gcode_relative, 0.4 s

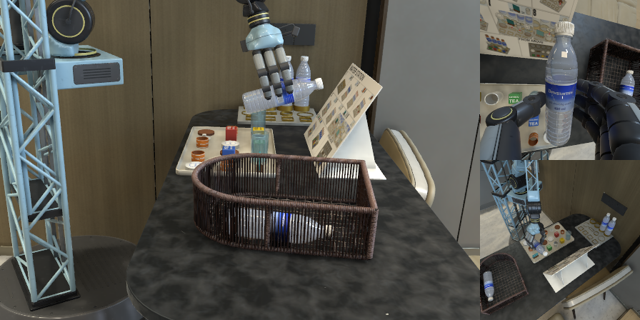R 481 -490 242, 12 -35 -93, -54 -81 23, 48, tips 0 -36 175, 30 36 178, 0 36 178, -30 36 178. Base. Camera -353 -1631 523, 50 80 -33, 85 -53 2

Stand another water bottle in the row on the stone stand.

G91 G1 X26.2 Y51.6 Z3.2 A-5.8 B-2.0 C3.9 S33.4
